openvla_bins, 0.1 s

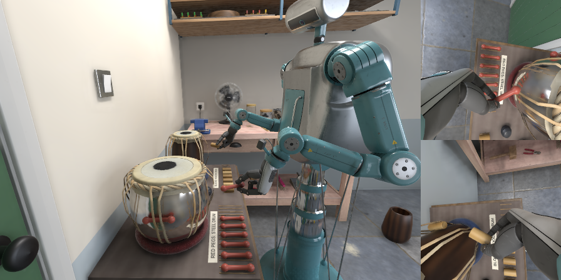R 46 33 1178, -75 58 -32, 23 68 70, 10, tips 15 29 124, 15 63 125, 7 45 63. L 99 153 685, -74 27 62, -18 -96 19, 0, tips 15 -36 125, 16 -57 126, 7 -45 62. Base. Camera 526, -3 -96 -27

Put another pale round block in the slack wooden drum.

124 127 126 115 133 136 0 128 128 128 128 128 128 128 128 128 122 128 120 140 119 130 0 128 128 128 128 128 128 128 128 128 128 128 128
